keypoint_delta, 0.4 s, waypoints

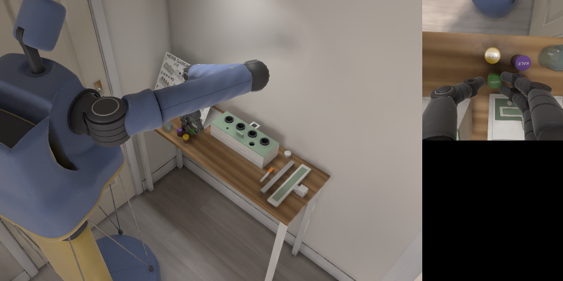R -95 1386 1421, 0 100 1, -72 -1 70, 31, tips 0 -28 176, 15 26 178, -15 26 178. Base. Camera 1441, 0 72 69, 100 0 0

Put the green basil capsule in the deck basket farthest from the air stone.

R500504500491501508508501491t500506500i500493500m500493500 B500500500
